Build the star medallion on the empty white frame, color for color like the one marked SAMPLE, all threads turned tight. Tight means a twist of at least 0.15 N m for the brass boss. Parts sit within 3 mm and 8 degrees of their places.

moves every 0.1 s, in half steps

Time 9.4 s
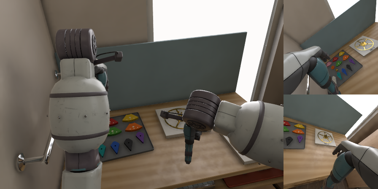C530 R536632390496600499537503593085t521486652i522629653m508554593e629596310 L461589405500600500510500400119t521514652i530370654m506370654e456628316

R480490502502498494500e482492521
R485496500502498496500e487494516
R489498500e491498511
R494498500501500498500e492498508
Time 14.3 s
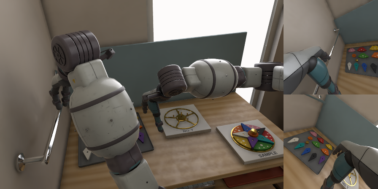C530 R503631428500600500459500591085t521486652i522629653m508554593e623595440 L441589388500600501578501437119t521514652i530370654m506370654e501627321

B501482518
B501485515
B501487512
B501490509
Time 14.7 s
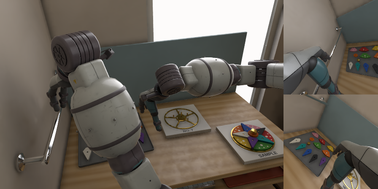C530 R500631429500600500455500589085t521486652i522629653m508554593e620595446 L441589387500600501580501440119t521514652i530370654m506370654e503627322

B500493507
hold
hold
hold
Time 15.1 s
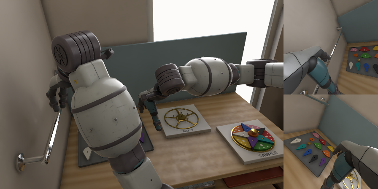C530 R500631430500600500454500589085t521486652i522629653m508554593e619595448 L441589386500600500581501441119t521514652i530370654m506370654e504627323

hold
hold
hold
hold
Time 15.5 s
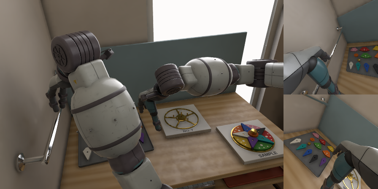C530 R500631429500600500454500589085t521486652i522629653m508554593e619595448 L440589386500600501581501441119t521514652i530370654m506370654e504627323

hold
hold
hold
hold
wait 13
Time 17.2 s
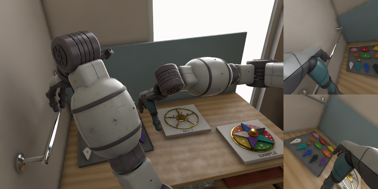C530 R500631429500600500454500589085t521486652i522629653m508554593e619595448 L440589386500600501581501441119t521514652i530370654m506370654e504627323

R484510513500502500500t500502501i500491502
R465520526500504500500t500505501i500487502
R448530536500508500500t500508501i500486501
R438534543502508501500t500511501i500489500
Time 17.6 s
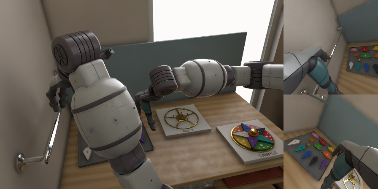C530 R494634434500600500457500590075t521490653i522616655m508554593e615596447 L441589386500600501581501441119t521514652i530370654m506370654e504628323

R434536548502510501500t500512501i500490500e448512489
R431538549502510501500i500490500e445510487
R429538550502510501500t500505498i500494500e442510484
R428542552504510502500t500506499i500494500e441512481
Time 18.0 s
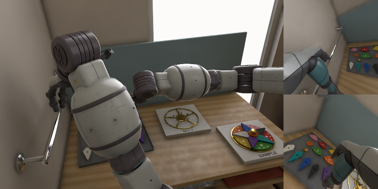C530 R480642444501600500463500593056t522503654i522604654m508554593e603599444 L440589386500600500581501441119t521514652i530370654m506370654e504627323

R427540554503510503500t500508499
R428542552503510503500t500506500
R430540553504510502500t500506500
R431542551504510502500t500506500e433504474
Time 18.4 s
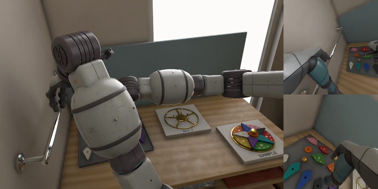C530 R466650454500600501470500595047t522511653i522601654m508554593e590601439 L440589386500600500581501441119t521514652i530370654m506370654e504627323

R437544547504508502500t500506500i500494500m500500499
R446546540503508503500t500501500i499500500m501500500
R460548529t500501500
R475546518502504501500i500503500m500500501
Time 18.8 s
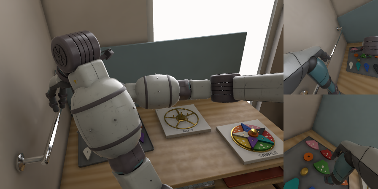C530 R454659463500600501475499597042t522515653i521600654m509554593e578603433 L440589386500600500581501441119t521514652i530370654m506370654e504627323

R488530508502502501500
R497514503
R499502502
hold
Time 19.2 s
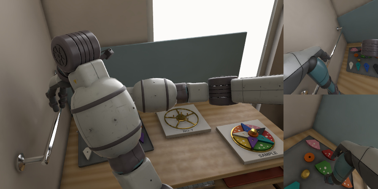C530 R453663464500600502476498597042t522515653i522601655m508554593e576604432 L440589386500600501581501441119t521514652i530370654m506370654e504627323

hold
hold
R492522503
R487542505500498500500
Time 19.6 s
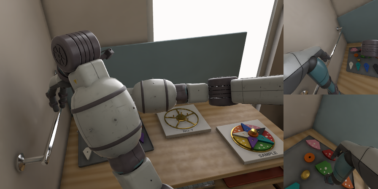C530 R452666464500600502476498597042t522515653i522601654m508554593e575604431 L441589386500600501581501441119t521514652i530370654m506370654e504627323

R490548502e489512489
R497534503e497506497
R499516502
R501506498
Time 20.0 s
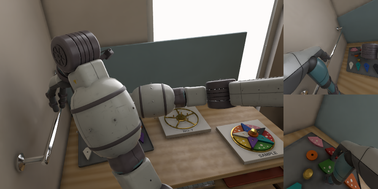C530 R451672465500600502475498597042t522515653i522601654m508554593e574606429 L440589386500600501581501441119t521514652i530370654m506370654e504628323

R501500498
hold
Rt500502500i500498500
Rt500505500i500495500
hold
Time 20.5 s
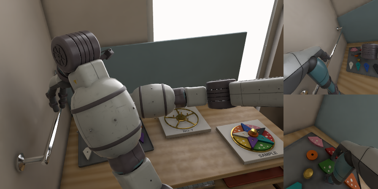C530 R451672465500600502475498597040t522516653i522600655m508554593e574606429 L440589386500600501581501441119t521514652i530370654m506370654e504628323

Rt500504500i500495500
Rt500504500i500495500
Ri500495500
Rt500501500i500498500m500500499
Rt500504500i500495500m500500496
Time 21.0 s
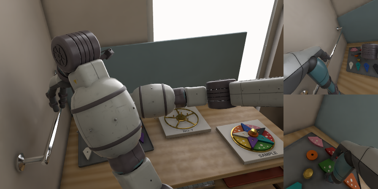C530 R451672465500600502475498597034t521520653i522594655m508554593e574606429 L440589386500600501581501441119t521514652i530370654m506370654e504628323

Rt500505500
R500492500t501507499i501494499m500500496
R500480500t501507499i501493499m500500496
R500454500m500500496
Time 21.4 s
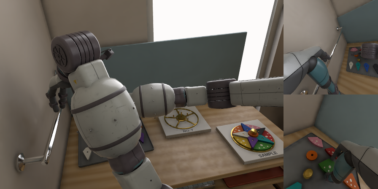C530 R451671464500600502475498597033t522521653i522594655m508555588e574606430 L440589386500600500581500441119t521514652i530370654m506370654e504628323

R504434500m500500496
R528418501
R561422500500502500500m500500496e561474541
R600450501e595486547
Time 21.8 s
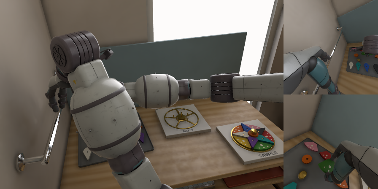C530 R456656464499600503475497597033t522521653i522594655m508555583e580601435 L440589386500600501581500441119t521514652i530370654m506370654e504627323

R626480501498504499500e616498545
R639502500e627504539
R637502499498504499500e629498533
R635498499498504499500e628490526
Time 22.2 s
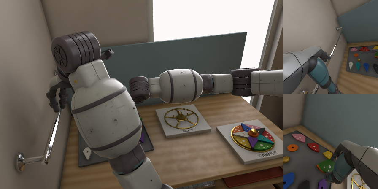C530 R482653465498600503478497597033t522521653i522594655m508555581e606601444 L441589386500600501581501441119t521514652i530370654m506370654e504628323

R638502498e629484520
R640504498497504497500e628478515
R639502500499506497500e628470511
R637502499e628462506
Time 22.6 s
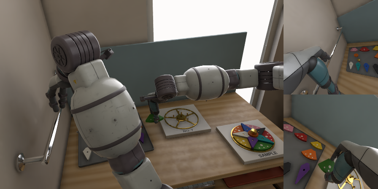C530 R510653464499600503481497598033t522521653i522594655m508555581e632597447 L440589386500600501581501441119t521514652i530370654m506370654e504627323

R637502499498504499500
R637502499496504498500
R633504498496504498500
R607520500499504497500
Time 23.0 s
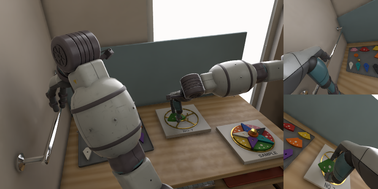C530 R537653464499600502483498599033t522521653i522594655m508555581e658587446 L440589386500600501581501441119t521514652i530370654m506370654e504628323

R572536498
R535532500
R512514503
hold
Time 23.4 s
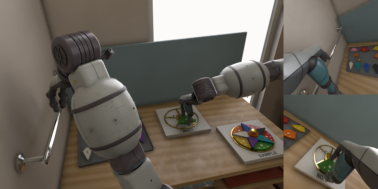C530 R547658464500600502484498599033t522521653i522594655m508555581e666583445 L440589386500600501581501441119t521514652i530370654m506370654e504628323

hold
R501500498
hold
R500504500
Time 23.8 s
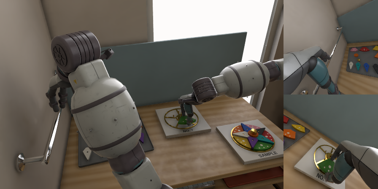C530 R547659464500600502484498599033t522521653i522594655m508555581e666583445 L441589386500600501581501441119t521514652i530370654m506370654e504628323

R501522503
R503540503
R504544502
R502532501e498504499
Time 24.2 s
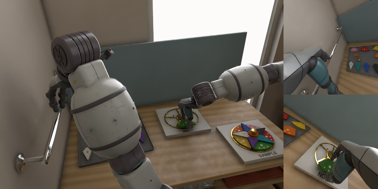C530 R548665465500600502484498599033t522521653i522594655m508555581e665586444 L440589386500600500581500441119t521514652i530370654m506370654e504628323

R500516500
Rt499507499m500501499
hold
hold
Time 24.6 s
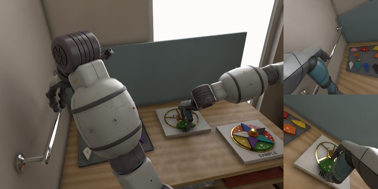C530 R547667465500600502484498599033t522521653i522594655m508555581e665586444 L440589386500600500581501441119t521514652i530370654m506370654e504627323

Rt500505500i501495500
Rt500502500i500498500
Rt501500500i500501500
Rt500499500
Rt500499500
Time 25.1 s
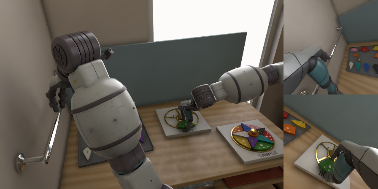C530 R547667465500600502484498599034t521521653i521595655m508556580e665586444 L440589386500600501581501441119t521514652i530370654m506370654e504627323

Rt500498500i500501500
Rt500497500i500502500
Ri500502500
Rt500499500i500502500m500499503
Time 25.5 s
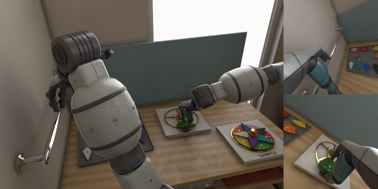C530 R548667465500600502484498599038t521518653i521597655m508556580e665586444 L440589386500600501581501441119t521514652i530370654m506370654e504627323

Rm500499507
Rm500499509
Rm500500507
R500498500502498501500m500500505
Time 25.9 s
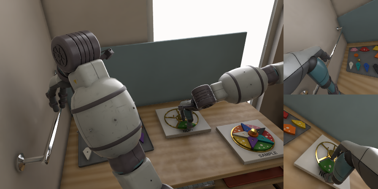C530 R547667465500600502484498599038t521518653i521598655m508554589e665586444 L440589386500600501581501441119t521514652i530370654m506370654e504627323

R501494498510498502500m500500503
R502490496518500503500m500500502
R499494502514500502500
R498498510m500500501
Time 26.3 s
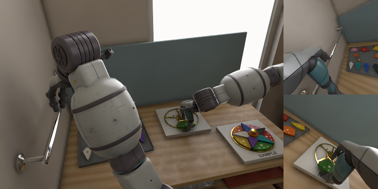C530 R548666465498599511484489598038t521518653i521598655m508554592e665586444 L441589386500600501581501441119t521514652i530370654m506370654e504627323

R497500516502500501500
R497500516
R496500514
R496498514
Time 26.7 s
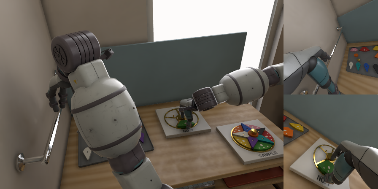C530 R547666468498599511484488598038t521518653i521598655m508554593e665586444 L440589386500600501581501441119t521514652i530370654m506370654e504627323

hold
hold
R501502503
Ri500504500
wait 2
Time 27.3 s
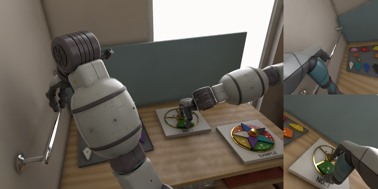C530 R547665469498599512483488598037t521518653i522596655m508554593e665586444 L440589386500600501581501441119t521514652i530370654m506370654e504627323

R500486500496500498500t500498500i499507499
R499466497492500499500i499508499
R489438500487500499500t500498500
R475426502484500497500i500501500
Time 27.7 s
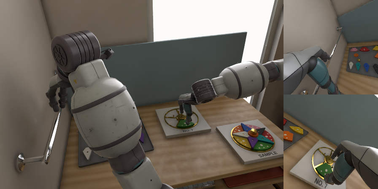C530 R546657468498600506483494598042t521516653i521603654m508554593e666584445 L441589386500600500581501441119t521514652i530370654m506370654e504627323

R435448505488498497500i500498500
R398486505494496498500i500497501e409542516
R376512506e386556513
R372512509500496500500e384552507
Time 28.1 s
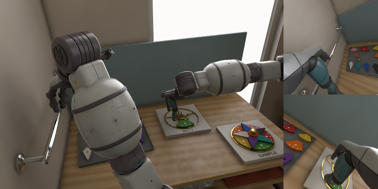C530 R526654469500600501481499598041t521516653i521601655m508554593e650589447 L440589386500600500581501441119t521514652i530370654m506370654e504628322

R375510508502496501500e384548501
R378512505502494501500e384542497
R378510505e384536492
R378512505502496501500e384528488
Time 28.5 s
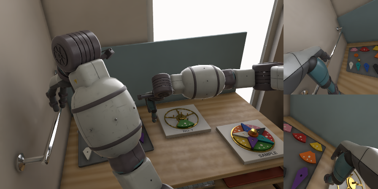C530 R501655470500600501478499598041t521516653i521600655m508554593e626598447 L441588386499600501581501441119t521514652i530370654m506370654e504627323

R378518505502496501500e386524482
R382522507502496501500e392520478
R412536504e418520478
R449546502504498502500
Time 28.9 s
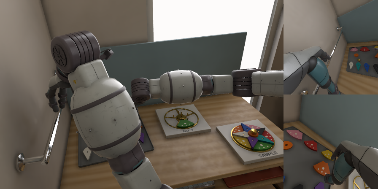C530 R480661471501600501476499597041t521516653i521600655m508554593e604602443 L440589386500600500581500441119t521514652i530370654m506370654e504627323

R480536502503498503500
hold
hold
hold
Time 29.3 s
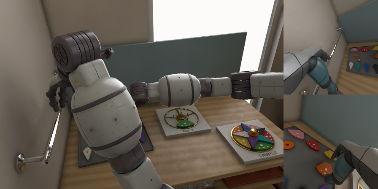C530 R478664472499600502475498597041t521516653i521600655m508554593e602604441 L441589386500600501581501441119t521514652i530370654m506370654e504627323

R500504500
hold
hold
hold
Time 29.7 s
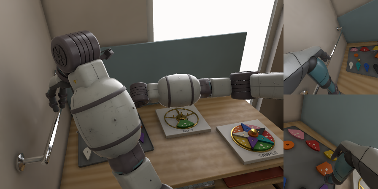C530 R478664472499600502475498597041t521516653i521600655m508554593e602604441 L440589386500600501581501441119t521514652i530370654m506370654e504628323

B504500497
B517501487
B532502474
B542502466
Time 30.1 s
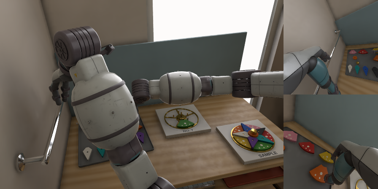C530 R480662478499600503479497598041t521516653i521600655m508554593e602604444 L440587393499600501579502438119t521514652i530370654m506370654e500627329

B540502468
B529502478
hold
hold
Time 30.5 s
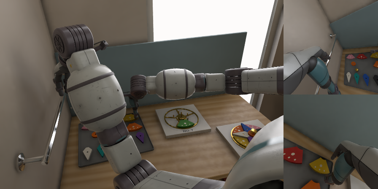C530 R481666494500600501485499599041t521516653i521600655m508554593e602604451 L434590414500600500574500433119t521514652i530370654m506370654e492627343

hold
hold
hold
hold
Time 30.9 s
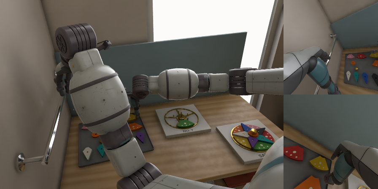C530 R482664492499600502485498599041t521516653i521600655m508554593e602604450 L437589410500600501574501433119t521514652i530370654m506370654e493628341

hold
hold
hold
hold
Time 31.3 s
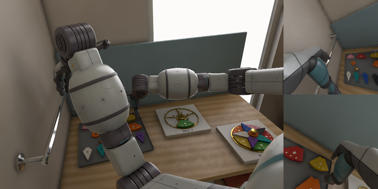C530 R482664492499600502485498599041t521516653i521600655m508554593e602604450 L436588411500600501574501433119t521514652i530370654m506370654e492627342

R477486497 L499502502
R451472492
R415472481500498500500 L497498501
R391490471
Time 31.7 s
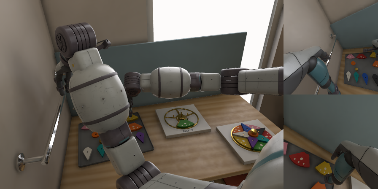C530 R470660490499600501484498599041t521516653i521600655m508554593e594604449 L436588411500600500574501433119t521514652i530370654m506370654e492627342

R376500465e377496467
R376502469500498500500e379490464
R401514478e402494465
R432530482502498501500
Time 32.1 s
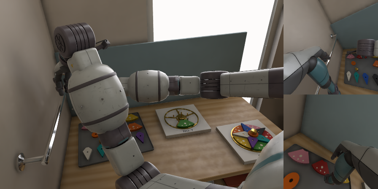C530 R449661484500600501483499599041t521516653i521600655m508554593e570602442 L436588411500600501574501433119t521514652i530370654m506370654e492627342

R467524490
R487506499
hold
hold
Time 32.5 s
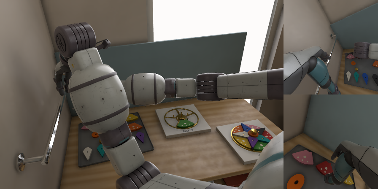C530 R445664483500600502483498599041t521516653i521600655m508554593e565603439 L436588411500600501574501433119t521514652i530370654m506370654e492627342

hold
hold
R501514498
R499528497
